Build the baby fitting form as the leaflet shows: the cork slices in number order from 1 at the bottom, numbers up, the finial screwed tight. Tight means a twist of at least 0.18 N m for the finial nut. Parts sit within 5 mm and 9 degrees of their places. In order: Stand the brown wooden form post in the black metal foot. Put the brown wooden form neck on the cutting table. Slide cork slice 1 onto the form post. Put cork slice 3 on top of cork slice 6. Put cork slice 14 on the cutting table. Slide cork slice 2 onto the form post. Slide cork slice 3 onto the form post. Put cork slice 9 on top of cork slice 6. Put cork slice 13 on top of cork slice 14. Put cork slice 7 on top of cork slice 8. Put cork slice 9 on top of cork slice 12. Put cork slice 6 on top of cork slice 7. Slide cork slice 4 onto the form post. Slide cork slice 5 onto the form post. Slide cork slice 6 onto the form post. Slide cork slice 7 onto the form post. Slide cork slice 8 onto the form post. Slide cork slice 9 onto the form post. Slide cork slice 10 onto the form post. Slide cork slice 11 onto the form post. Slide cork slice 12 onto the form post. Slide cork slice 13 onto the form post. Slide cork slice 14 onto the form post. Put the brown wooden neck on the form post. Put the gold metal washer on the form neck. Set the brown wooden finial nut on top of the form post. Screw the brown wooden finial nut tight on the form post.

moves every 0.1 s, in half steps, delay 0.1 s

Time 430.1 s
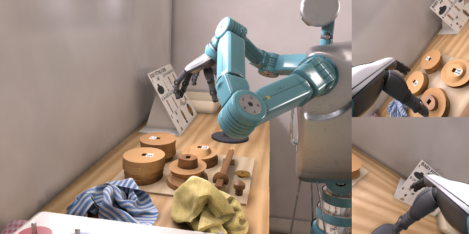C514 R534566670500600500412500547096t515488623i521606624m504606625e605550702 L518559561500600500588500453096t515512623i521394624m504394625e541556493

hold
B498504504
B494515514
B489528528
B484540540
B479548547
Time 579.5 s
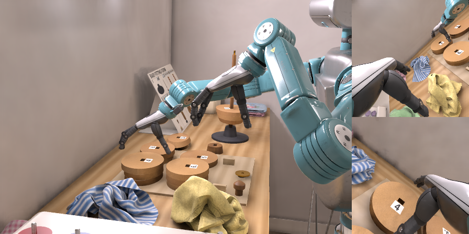C514 R478605566494598482401496516096t515471613i521623613m504623614e565559615 L529559485500600500598500478096t515512623i521394624m504394625e569557426

R498516499502506501500
R497532501502510501500
R498542499
R500540500
R500524500
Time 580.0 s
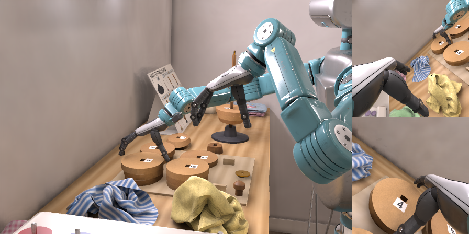C514 R478612566492598483402496520096t515471613i521623613m504623614e566561612 L529559485500600500598500478096t515512623i521394624m504394625e569557426

hold
hold
Ri500496503m500498502
Ri500491506m500492506
Ri500487508m500489508
Ri500493505m500488508
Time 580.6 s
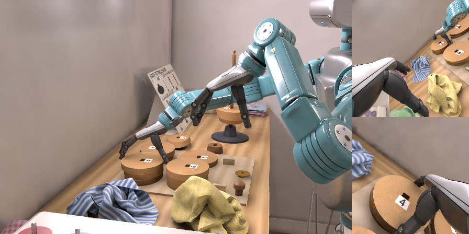C514 R478614567492598483402496520096t515470613i521620616m504620616e566563612 L529559485500600500598500478096t515512623i521394624m504394625e569557426

Rt500503502i500497501m500499500
Rt500510505i500494502m500501498
Rt500516507i500489503m500499497
Rt500516507i500486505m500495500
Ri499483506m500491502
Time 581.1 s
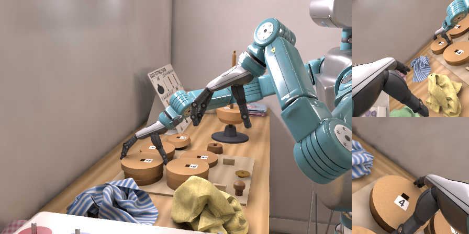C514 R478614567492598483402496520096t516476616i521618617m504614620e566563612 L529559485500600500598500478096t515512623i521394624m504394625e569557426

Rt500515505i499481507m500491503
R500500500
R500496500t500514505
R500488500
R500476500
R505454509t498512504m501491502
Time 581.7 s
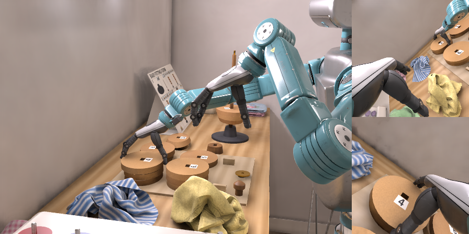C514 R478612567492598483402496520096t516478617i522618617m504613621e566562612 L529559485500600500598500478096t515512623i521394624m504394625e569557426

R513432519e498468543
R529426543500496500500
R546432564498492499500
R554436576499492497500
R555436579501492498500t498510504i498481507
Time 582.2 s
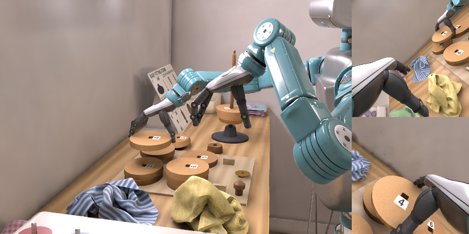C514 R485595577492598483402495517096t516478617i522618617m504613621e567556627 L529559485500600500597500478096t515512623i521394624m504394625e569557426

R556438577501492498500e542474588
R556438577501492498500e546470584
R556436577500492500500e549472577
R554436576498492499500e552474571
R553436578499492497500e553474563
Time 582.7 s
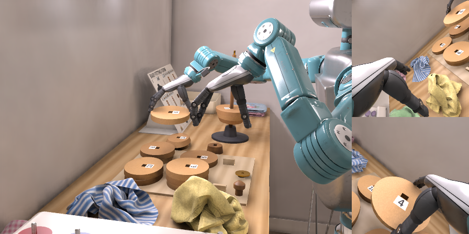C514 R500579597493598483401495510096t515477617i522617618m504613621e579550650 L529559485500600500597500478096t515512623i521394624m504394625e569557426

R555438579501492498500t499510503m501491502e557472558
R556436577501492498500
R556436577499492497500
R553438578499492497500m502490502
R553436578500492500500
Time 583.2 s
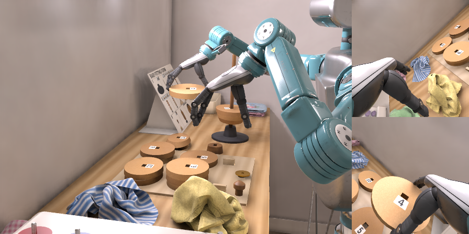C514 R515562618495598482400496503096t516478617i521617618m504613621e594543666 L529559485500600500597500478096t515512623i521394624m504394625e569557426

R556436577500492500500
R556436577500492500500
R554438576501492498500
R554438576501492498500
R554438576500492500500m501489503
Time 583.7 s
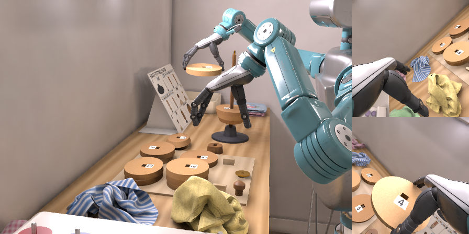C514 R529545639496598482400495495096t516478617i522617618m504613621e610538674 L529559485500600500598500478096t515512623i521394624m504394625e569557426

R554436576500492500500
R554438576499492497500
R555442579501494498500e528478506
R558454582500496500500e536482507
R560468586500496500500e536486507
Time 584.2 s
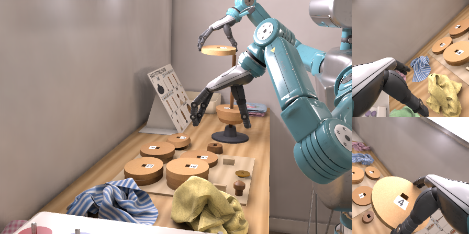C514 R544529659497598482401495488096t516478617i522617618m504613622e619533677 L529559485500600500598500478096t515512623i521394624m504394625e569557426

R563486589i498480506
R563498589
R557502580501500498500
R546504564i498482506
R526502536
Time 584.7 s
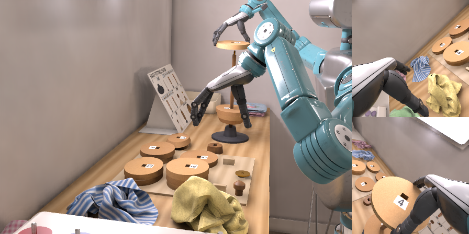C514 R560527682498598481401495487096t516478617i521617618m504613622e630532679 L529559485500600500598500478096t515512623i521394624m504394625e569557426

hold
Ri498480507
R498500499
hold
R499504502497500501500
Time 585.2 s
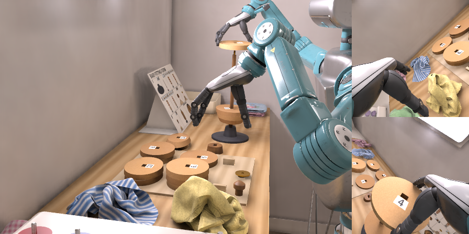C514 R562527685498598482401496487096t516478617i521617618m504613622e631532679 L529559485500600500598500478096t515512623i521394624m504394625e569557426

R499510502495500502500
R499512502493500501500
R499512502493500501500
R499510502
R501508503
